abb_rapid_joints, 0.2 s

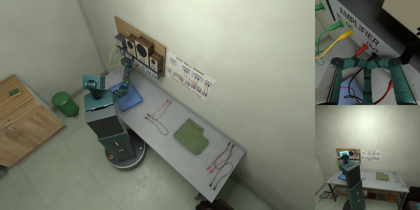R joints 38 51 92 46 -90 100, 644 -316 290, 64 -35 -68, -60 -78 -17, 0, tips 0 -10 138, 5 3 134, -9 5 138. Torso joints 555. Base. Camera -752 -226 1620, 50 -15 -86, -29 -96 0
MoveAbsJ [37.8,51.4,92.5,46.3,-90.3,100.1], vmax, fine, tool0;
g_MoveTo 0.1;
Set_thumb [0.0,-9.8,137.5];
Set_index [4.7,2.7,134.1];
Set_middle [-8.6,4.9,138.2];
Set_torso [555.5];
Set_base [0.0,0.0,0.0];

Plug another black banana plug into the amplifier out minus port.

MoveAbsJ [37.7,51.1,93.2,46.2,-90.6,100.5], vmax, fine, tool0;
g_MoveTo 14.4;
Set_thumb [0.0,10.1,120.4];
Set_index [-14.3,-8.3,114.0];
Set_middle [17.4,-10.0,110.1];
Set_base [-0.1,0.0,0.0];
